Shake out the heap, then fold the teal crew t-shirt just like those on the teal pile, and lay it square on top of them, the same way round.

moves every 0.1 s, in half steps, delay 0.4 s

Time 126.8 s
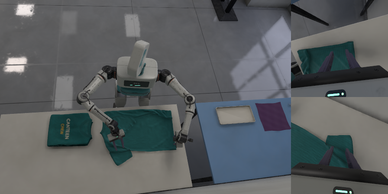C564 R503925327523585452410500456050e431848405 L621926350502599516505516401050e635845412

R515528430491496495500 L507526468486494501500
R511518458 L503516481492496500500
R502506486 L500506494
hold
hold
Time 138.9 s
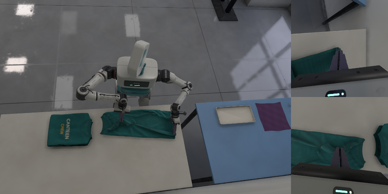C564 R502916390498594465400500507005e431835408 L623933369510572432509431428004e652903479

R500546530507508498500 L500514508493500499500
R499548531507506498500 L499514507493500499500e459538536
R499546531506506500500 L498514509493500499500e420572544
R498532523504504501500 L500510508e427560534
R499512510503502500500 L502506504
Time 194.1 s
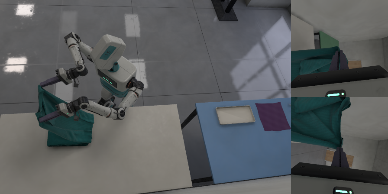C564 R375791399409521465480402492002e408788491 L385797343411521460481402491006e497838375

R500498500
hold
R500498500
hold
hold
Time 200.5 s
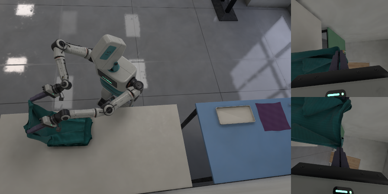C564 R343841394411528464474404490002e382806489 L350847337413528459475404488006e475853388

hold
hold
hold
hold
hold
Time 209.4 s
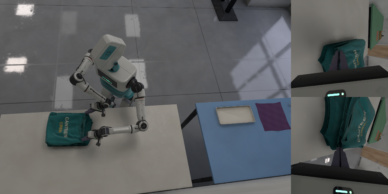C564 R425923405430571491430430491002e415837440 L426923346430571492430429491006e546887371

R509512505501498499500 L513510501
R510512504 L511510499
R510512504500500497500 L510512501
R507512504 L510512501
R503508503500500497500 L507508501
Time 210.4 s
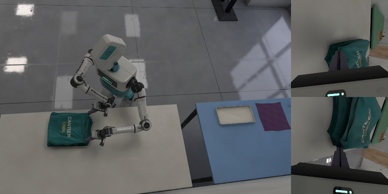C564 R430928407432573491428431490002e415843439 L432928347430571491430429491006e551888372

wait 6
R500500500501500499520 L501502499500500500516
hold
hold
L500500500
hold
hold
hold
hold
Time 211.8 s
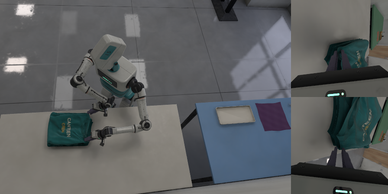C564 R430928407433573491427432490022e415843439 L432927347430570491430429491022e552888372

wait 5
Re493516499 L500502500
Re484528499
Re484532499
R504494501 L507494501
R511486502e501506499 L516486501
R517480502499500501500e514494496 L520478502
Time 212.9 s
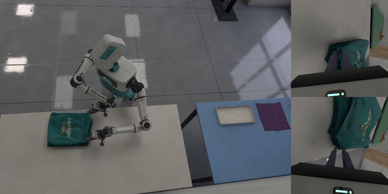C564 R430928407433573491427432490022e413846439 L432928347430571491430429491022e552888372

R519480503e518482498 L519476503
R517480502e515486498 L517476502
R514480502e507498498 L517476502
R507480501e499494501 L513478501500502497500
R503480500500502497500e496482504 L507478501500502494500
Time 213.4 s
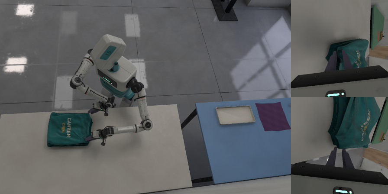C564 R433925408432573491428432490022e414846439 L436925347430571491430429491022e555886373

R501478499500502494500e493472507 L506478500500500494500
R500478497501500493500e492470509 L504480501501500496500
R497478497503500494500e491470510 L503480500501500496500
R497478497501500496500e493472510 L500482500501500493500
R497476497500500494500e493472510 L500480500501500493500
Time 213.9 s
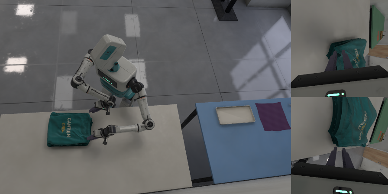C564 R435919408433574491426433491022e414842439 L439918348432573491428431491022e557883372

R499476499500500494500e492472512 L501482501500500494500
R499484499501500496500e496480507 L501486501500500497500
hold
hold
hold
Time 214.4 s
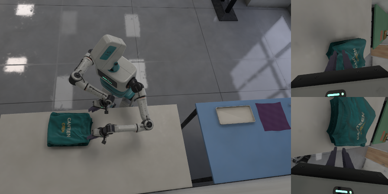C564 R435913407438578492423437491022e412834442 L440913348436576491424435491022e554880370

hold
hold
R483482495501500493504 L494484497501500493504
R464464489501500484509e449470532 L489468498502500489509
R457458488502500480500e443466540 L482462500502500486500
R458458489503500481512 L484464499502500486513
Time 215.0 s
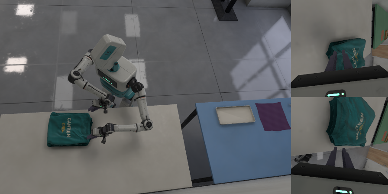C564 R435911407439579492422438490022e412833443 L440912348436577492424436491022e553879370

R460458488502500483500 L486464498501498487500
R458458487502500483504 L487464499501498487505
R457460485502500483500 L486464498502500486500
R455466487502500483504 L486466498504500487503
R451472488502500483500 L484470499501500490500
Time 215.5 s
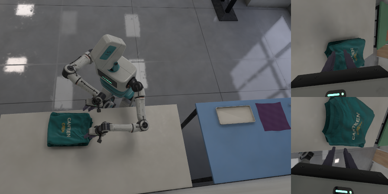C564 R425902404451587494414451489036e397827452 L436903347445583493417445489035e541873366

R447476487503500484503 L482474500500500492504
R444482487503500484500 L480476498501500493500
R441486488501500484504 L480478498501500493503
R440486486501500484500 L482478500501500493500
R441484488502500486503 L482478500501500493503
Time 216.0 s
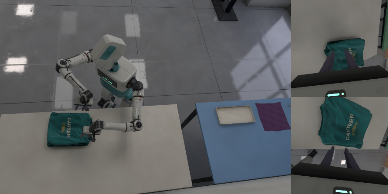C564 R412892401467594496407466488047e385827461 L432894347455589494412455488047e528866364

R443484486502500486500e485504516 L483478498501500493500
R443486486502500483503 L482478500500500494504
R441486488502500483500 L480478501498500493500
R441486488501500484504 L480476498500500492503
R440484486502500486500 L480476498501500493500
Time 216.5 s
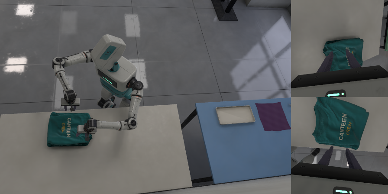C564 R396888397482598498403481487054e378830467 L427888347462592496408462488053e517859365

R444486487502500486500 L482480500501500493500
R468492493 L490488499
hold
R501498499
hold
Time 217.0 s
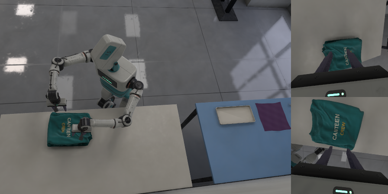C564 R380883393498600500401498487061e378833466 L422881347468595496406468488060e506851368

R499500499
hold
R493516499500500500495
R477544498
R466564496500500500490
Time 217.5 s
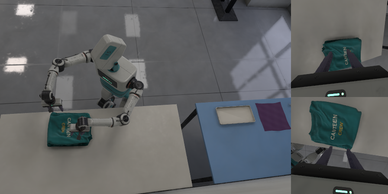C564 R377883393500600500401500487061e378833466 L421880346470595496406469488060e505850369

R466568496e488528505
R467566497499500499495
R469564499
R474562499
R482558500
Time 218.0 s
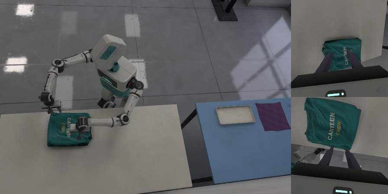C564 R372893392500600500401500487051e376839466 L421880346470595496406469488060e505850369

R486554501
R490552502
R493538502
R497518500
hold
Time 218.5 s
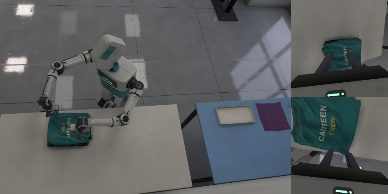C564 R365910392500600500401500487046e373848467 L421880346470595496406469488060e505850369

hold
hold
R500504500
R500508500
R500512500
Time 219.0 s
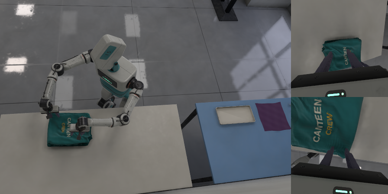C564 R364917392500600500401500487046e372850467 L421880346470595496406469488060e505850369

R500512500
R500512500e501498496
R499512501
R500510500
R500510500
R500510500
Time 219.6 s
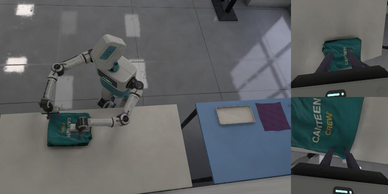C564 R364919392500600500401500487046e372851467 L421880346470595496406469488060e505850369

R500512500
R500512500
R500512500
R500512500
R500512500
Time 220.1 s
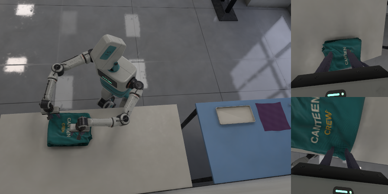C564 R364922392500600500401500487046e372852467 L421880346470595496406469488060e505850369

R500512500
R500512500
R500512500
R500512500
R500514500
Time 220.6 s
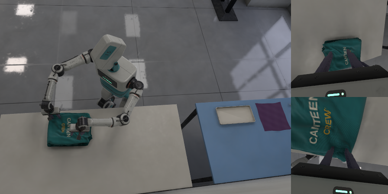C564 R364925392500600499401500487045e372854467 L421880346470595496406469488060e505850369

R500514500
R500500500
hold
hold
hold
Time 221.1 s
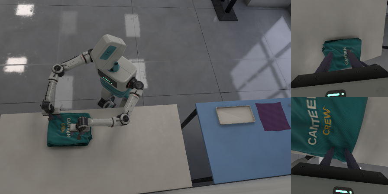C564 R364928392500600499401500487045e372855467 L421880346470595496406469488060e505850369

hold
hold
R501480501501500501500
R501456501
R501448501
R503450503
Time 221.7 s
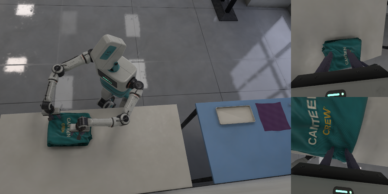C564 R364927392500600499401500487045e372855467 L421880346470595496406469488060e505850369

R504452501
R506454500
R508458500
R508464500
R504478501
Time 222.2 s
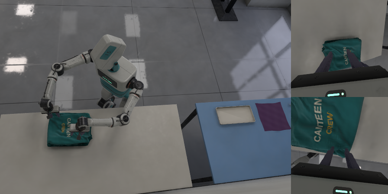C564 R365914392500600500401500487046e372849467 L421880346470595496406469488060e505850369

hold
hold
R500500500
L501504501500500500495
R499502504 L506520503501500496500
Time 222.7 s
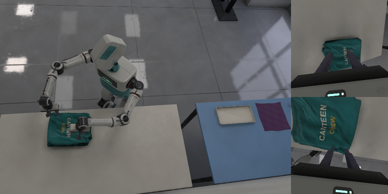C564 R366907393500600500401500487046e373846467 L421880346470595496406469488060e505850369

R499504507 L509536505501500490490
R498506509e495494506 L509544505502500489500
R499506507 L510544507502500489495
R500504508500502500500 L512546505502500489500
R499504510 L510546507501500490495
R498506509 L510544507501500490500
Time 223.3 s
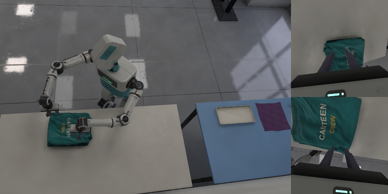C564 R366908394500600500401500487046e372846468 L422887347475597497404475488050e505853369

R500506508 L512544505501500487496
R500508508 L509542505501500490500
R499512507 L509540505501500490497
R500514506 L510540504501500490500
R500514506 L509538505501500493496
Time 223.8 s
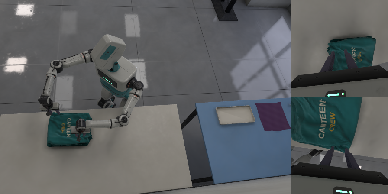C564 R366909396500600500401500488046e370846471 L426899349486599498402486487036e504857369

R499514507 L509538505501500493500
R499514507 L510540504501500490497
R499516507 L509540505501500490500
R500518506 L507538504502500491500
R500522503 L506538503501500496500
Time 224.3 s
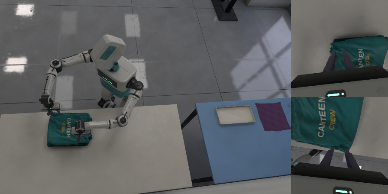C564 R366913398500600500401500488046e369848473 L428910350494600499401494487029e503862369

R500528503 L504536501
R501532501 L503536500
R500532500 L501536501
R500534500 L501536501
R500532500 L503536503
